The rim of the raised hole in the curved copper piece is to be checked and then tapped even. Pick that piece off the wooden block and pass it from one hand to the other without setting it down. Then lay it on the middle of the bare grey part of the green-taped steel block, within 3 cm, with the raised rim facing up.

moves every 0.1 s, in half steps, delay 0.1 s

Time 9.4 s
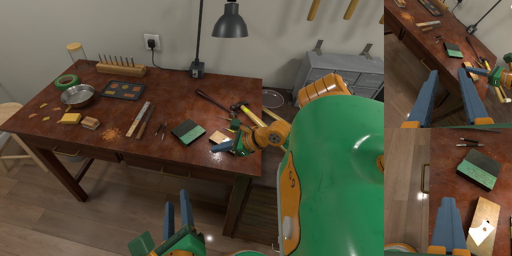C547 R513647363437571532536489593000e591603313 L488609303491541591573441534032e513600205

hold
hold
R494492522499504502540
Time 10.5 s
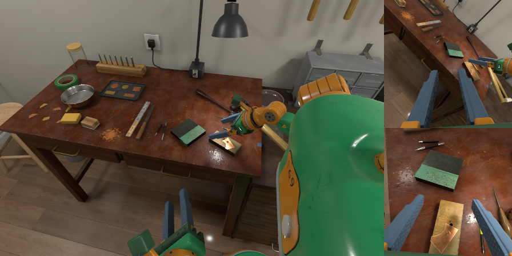C547 R520644384443571542558499582080e589607322 L488609303491542591573441534032e513600205

R561518457499512502500e533448438
R541520466e529454466
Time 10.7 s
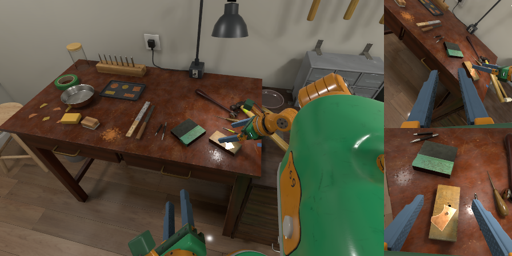C547 R529646380445570545562499578080e593602313 L488609303491541591573441534032e513600205

R526520476498502499500e519468484
R514514488
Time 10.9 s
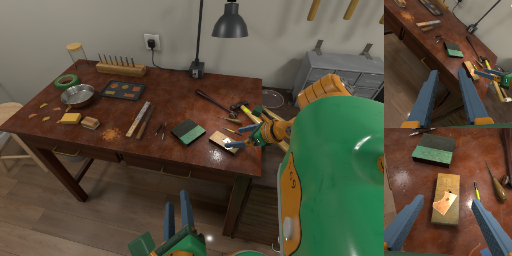C547 R533648376446570546564500576080e596597309 L488609303491541591573441534032e513600205

hold
hold
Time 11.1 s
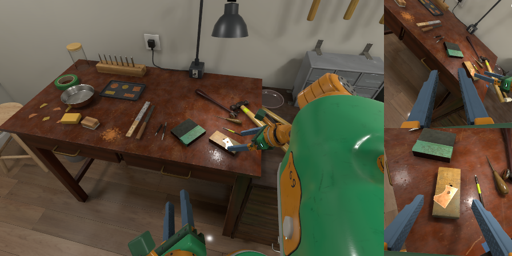C547 R535649374446570546565500576080e597595307 L488609303491541591573441534032e513600205

hold
R501510498496500495488
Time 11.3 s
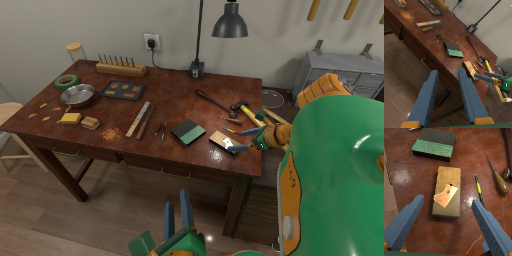C547 R535649374446571546565500576080e597595308 L488609303491541591573441534032e513600205

R502520497492500490500
R501526498492502490500
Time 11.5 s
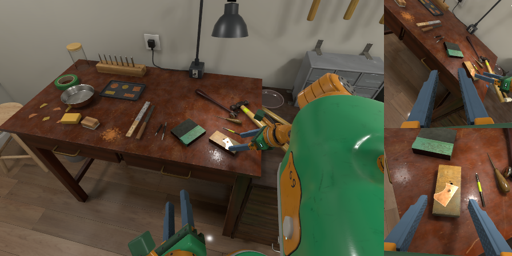C547 R535651374448573544565500576068e597595308 L488609303491541591573441534032e513600205

R501528498492502493500
R501530498
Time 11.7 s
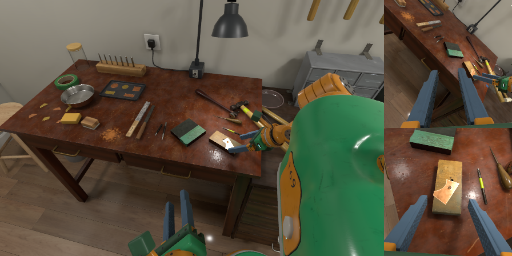C547 R535654374450576543565500576068e595598309 L488609303491541591573441534032e513600205

R503526499
R503522499
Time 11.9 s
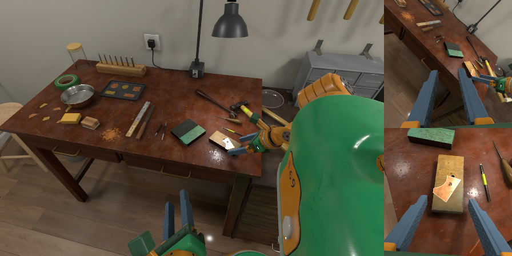C547 R535657374451577542565501576068e594599309 L488609303491541591573441534032e513600205

R500516500
R500510500
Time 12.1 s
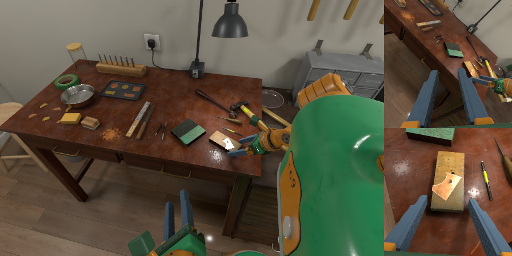C547 R535659374451576542565501576068e594599310 L488609303491541591573441534032e513600205

hold
R501500498
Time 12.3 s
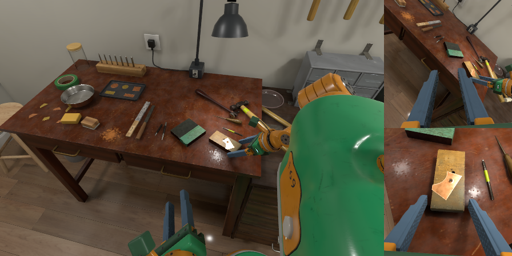C547 R535660374451577542565501576068e594600310 L488609303491541591573441534032e513600205

R501500498501500498460
R501500498501500498460
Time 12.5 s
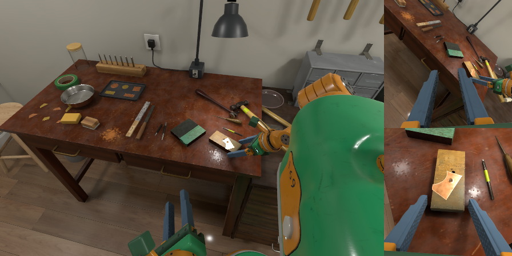C547 R535660374451577542565500576066e594600310 L488609303491541591573441534032e513600205

R500500500500500500460
R500500500500500500490
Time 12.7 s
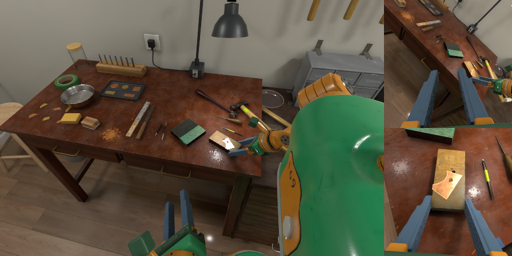C547 R535660374451577542565500576052e593600309 L488609303491541591573441534032e513600205

R500500500500500500490
R500500500500500500490
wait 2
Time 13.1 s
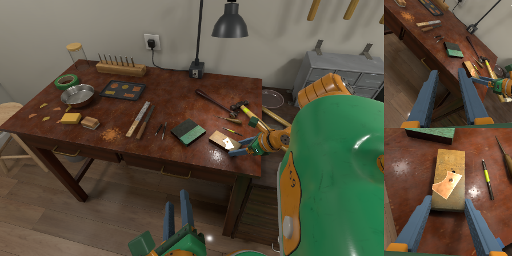C547 R535660374451577542565500576052e593600309 L488609303491541591573441534032e513600205

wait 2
R498488499 L500502500503498495536
R493474500 L502506501508496491524
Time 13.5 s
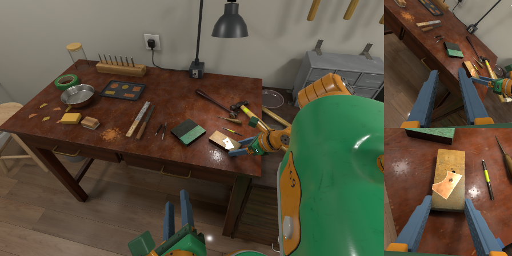C547 R535659374451577542565500576052e593600309 L488609303491541591573441534032e513600205

R482466503504500498500e497504505 L504512500510492487500
R470462503508498495500e492512509 L504518500512492484488
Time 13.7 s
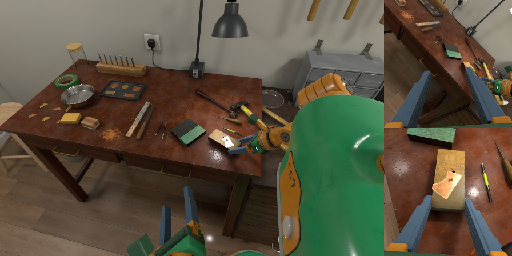C547 R534656374452577542565499576052e593600309 L488610303491538592570437533056e515600204

R453462500508492495500e482522515 L505526503514492480500
R440464495508486498500e475530522 L507530504515490479488
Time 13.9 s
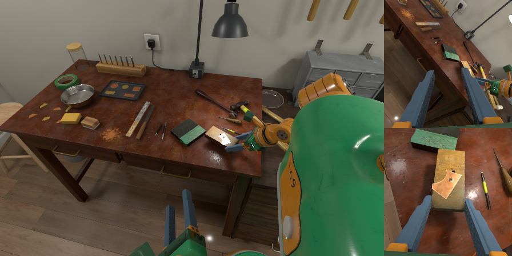C547 R530652374454577543564496576052e592601310 L489612304491535593564431532044e517601204

R433470488508478498500e475530529 L507534504515490479500
R432476480505470499500e477526535 L507536504515490479500
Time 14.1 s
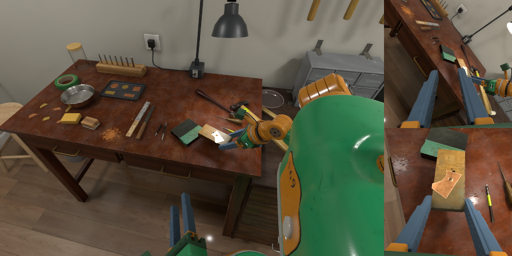C547 R523649373452577543560493580052e590604312 L489615304490530595557424530032e521603204

R436480471503466499500 L506536506515490479500
R440486464502464501500 L506538506514490480500
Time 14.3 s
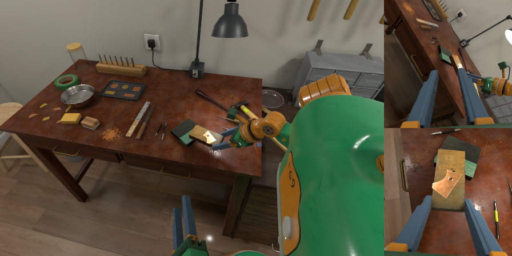C547 R516646371448577538550491586052e587608316 L490619305489525596550418527032e524604204

R446490458502464501500 L506538506514488480500
R451492454502464501500 L508540507515488479500
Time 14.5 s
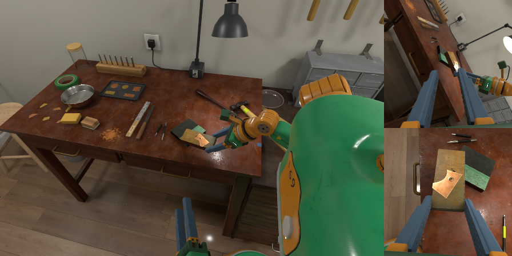C547 R510645367444577532538490592052e585609320 L490623306487520597542413524032e527606205

R455492450501464503500 L507540509515490479500
R459494448499464502500 L505540510515490479500
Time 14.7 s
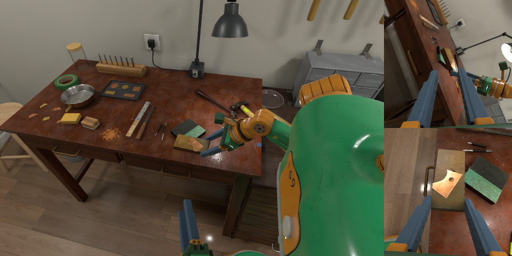C547 R504644363441577525526489596052e583611323 L491627307484515597534408520032e531608208

R462496442497464501500 L504540512513490478500
R466498440496464502500 L502540515512490479500
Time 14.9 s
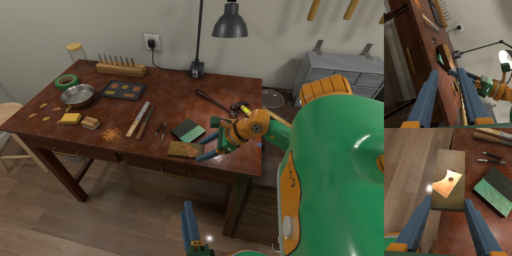C547 R500644357438577517513489599052e582611327 L491631308481511598526405516032e535611212

R473498437496464502500 L503540518514490480500
R477500437495466501500 L504540521514490480500
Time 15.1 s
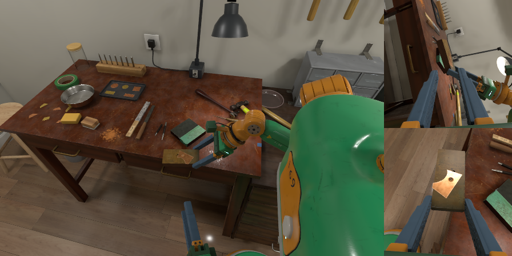C547 R496643351436576508500490600052e581612329 L491635310479507597518402511032e538613217

R482500440495468501500 L500536523512490479500
R488500446493472500500 L498530527511492481500
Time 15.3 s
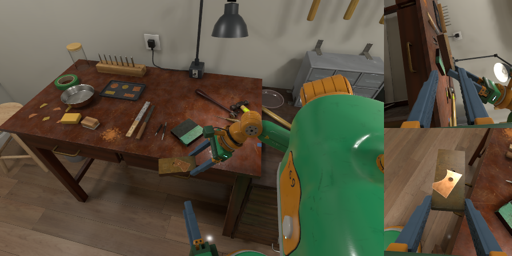C547 R494643345436577499489492599052e579613332 L491639313475503597510401506032e541615223

R493500454493476500500 L494522529508494486500
R495502462493480500500 L494518529506496490500
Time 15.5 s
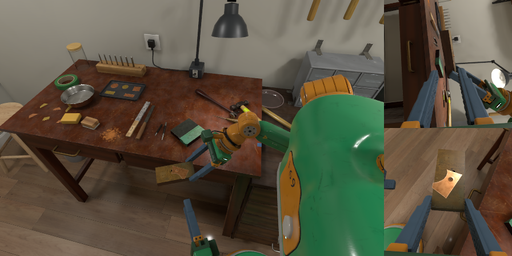C547 R493643339436577491479494598052e578613334 L491642316473500596504400501032e541616229

R498500473491488499500 L495512527
R500500484490494497500 L496506523
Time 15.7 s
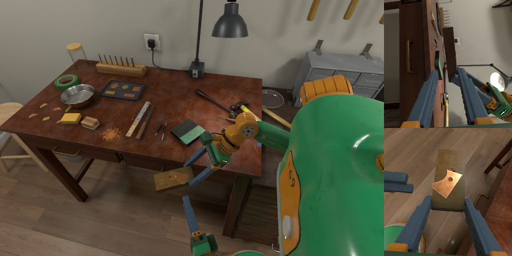C547 R492644336437576485473496596052e577613335 L490643319472499596501400499032e541617233

R501500491 L497504512498500499500
hold
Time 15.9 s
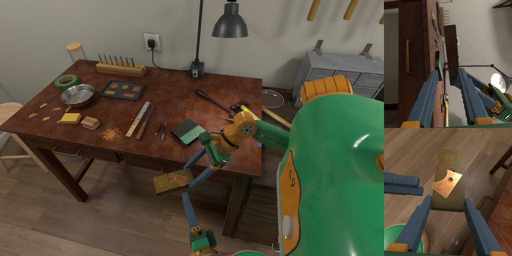C547 R492644335439577482471500596052e576613336 L489644322472499596500400499032e539617236

L501500498
hold
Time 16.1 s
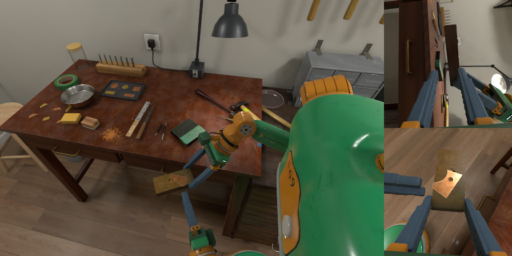C547 R492644335439577481471500596052e576613336 L489644322472500596500400500032e539617236

hold
R501498498499500502500
hold
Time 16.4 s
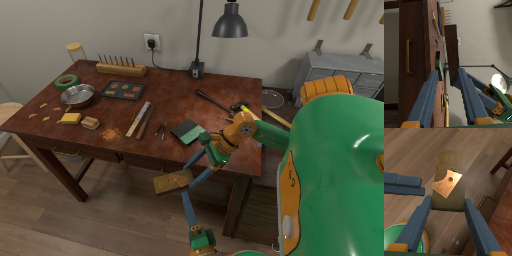C547 R492644335439577481471500596052e576613336 L489644322472500596500400500032e539617236

L502500497
hold
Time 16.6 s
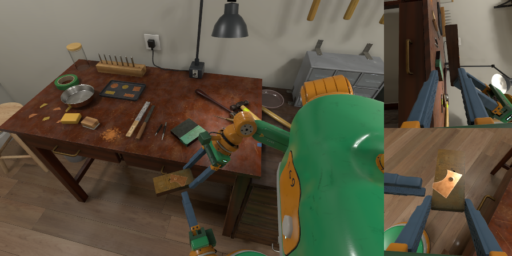C547 R492644334438576481471501596052e576613336 L489644322472500596500400500032e539617236

hold
hold
L497496510
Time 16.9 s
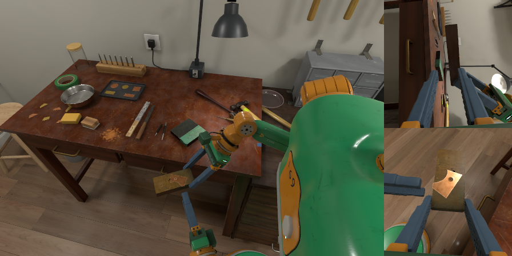C547 R492644334438576481471500596052e576613336 L490644322472500596500400500032e539617236

L492492521
L490492524499498502500
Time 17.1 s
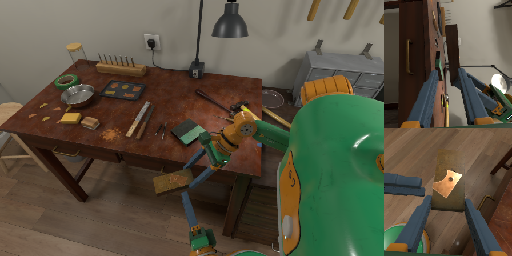C547 R492644334438576481471500596052e576613336 L489644323472500596500400500032e539617236

L492492521
L493492519
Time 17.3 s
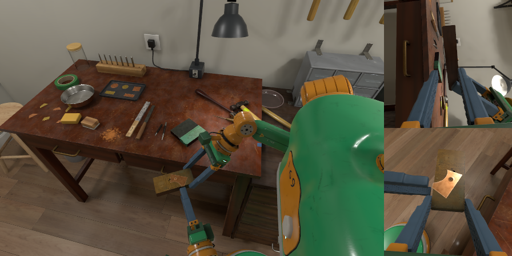C547 R492644335438576481471500596052e576613336 L488643325471500596500400500032e538618238

L495494516
L496496511
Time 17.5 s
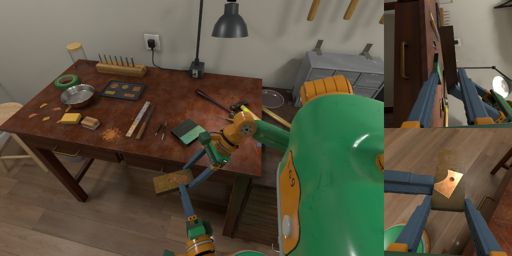C547 R492644335438576481471500596052e576613336 L487642328471500596501400500032e537618240

L497500510
L500504504
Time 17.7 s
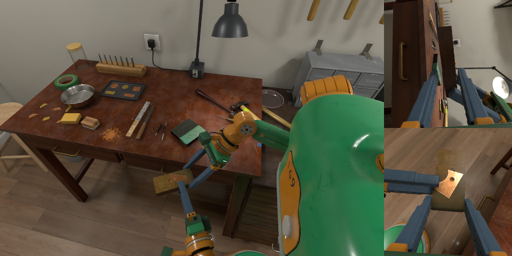C547 R492644335438576481471500596052e576613336 L486642329471500596501400500032e536618241

L501508498
L502506492
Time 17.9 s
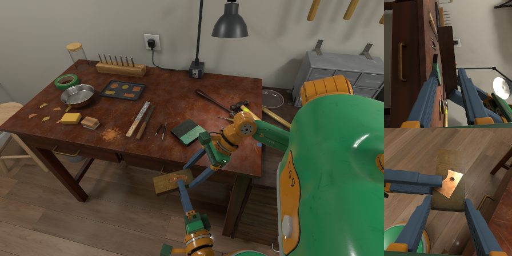C547 R492644335438576481471500596052e576613336 L486642330471500596501400500032e536617242

L504504489
L505502487
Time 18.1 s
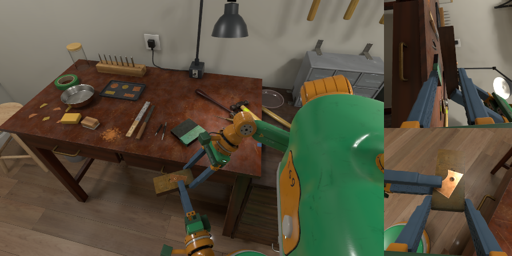C547 R492644335439577481471500596052e576613336 L486643330471500596501400500032e536617242

L504500486
L503496490
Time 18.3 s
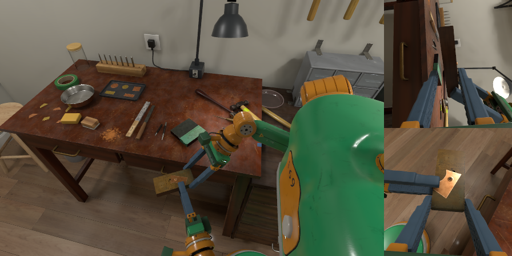C547 R492644335439577481471500596052e576613336 L487643329471500596501400500033e536618241

L504492493
L504490489
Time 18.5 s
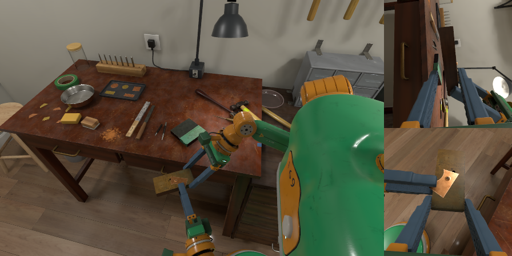C547 R492644335438576481471500596052e576613336 L487642328471500596501400500032e537618240

L505490484
hold
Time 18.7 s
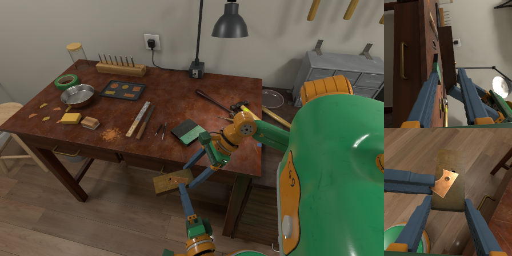C547 R492644335438576481471501596052e576613336 L487641327471500596501400501032e537618238

hold
hold
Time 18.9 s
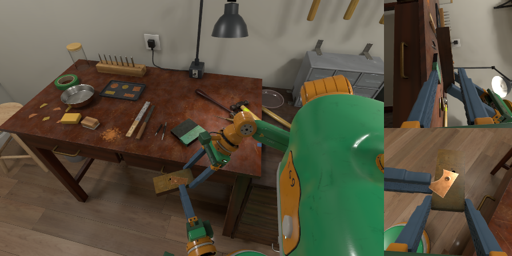C547 R492644334438576481471500596052e576613336 L488641326471500596501400501032e538618237

hold
hold
L503492499
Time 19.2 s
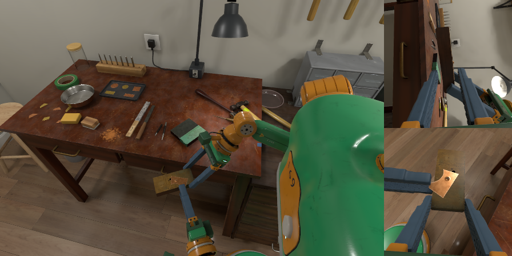C547 R492644335438576481471500596052e576613336 L488641326471500596501400500032e538618237

L503486499502500501500
L503486499
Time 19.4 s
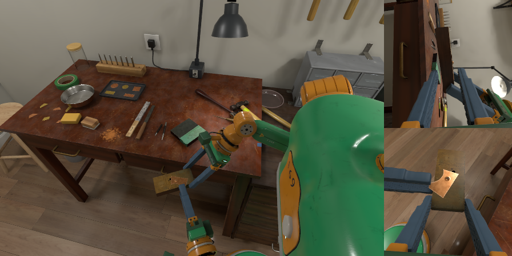C547 R492644335438576481471500596052e576613336 L488640326471500596501400500032e538618237

L502492501
hold
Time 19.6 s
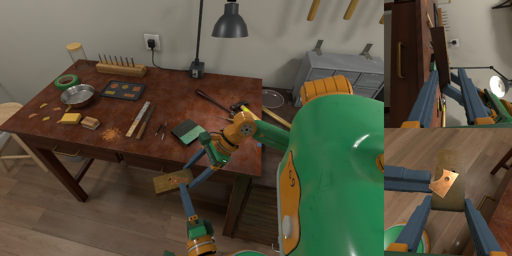C547 R492644335438576481471500596052e576613336 L488639326471499596501400500032e538617236

L501498498
L501498498500500500468
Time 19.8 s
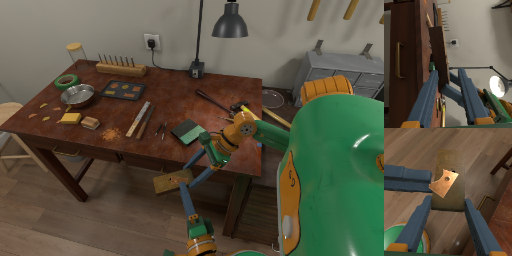C547 R492644335438576481471500596052e576613336 L488638326471499596501400500032e538617236

hold
hold
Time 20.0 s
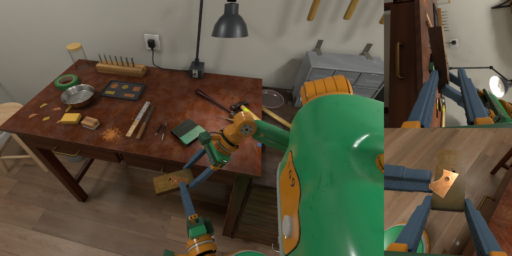C547 R492644335438576481471500596052e576613336 L488638326471499596501400500022e538617236

hold
hold
